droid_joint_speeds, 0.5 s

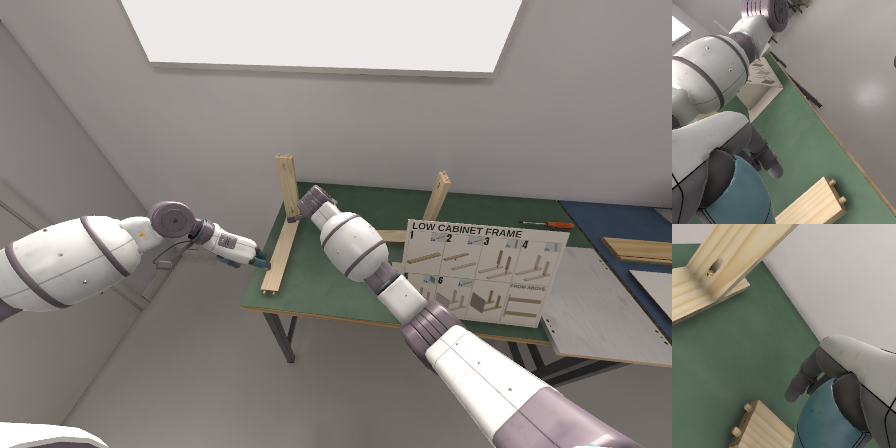R joints 46 2 -43 79 -11 -88 32, 759 25 864, -1 -34 -94, 100 0 -1, 49, tips 21 11 153, 21 105 155, 9 54 93. L joints 40 68 -47 115 -86 54 111, 526 271 936, 26 -2 -97, 7 100 0, 49, tips 21 -11 153, 22 -105 155, 8 -54 93. Torso joints 557. Base. Head 2 46. Camera 124 3 1538, 70 3 -72, 4 -100 0

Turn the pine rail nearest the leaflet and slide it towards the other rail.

[-0.05, -0.01, -0.02, -0.10, -0.04, 0.14, 0.04, 0.59, 0.000, 0.000, 0.000, 0.000, 0.000, 0.000, 0.000, 0.000, 0.000, 0.00, 0.00, 0.00, 0.00, 0.00, 0.00, 0.00, 0.59, 0.000, 0.000, 0.000, 0.000, 0.000, 0.000, 0.000, 0.000, 0.000, 0.001, 0.000, 0.000, 0.000, 0.00, 0.00]
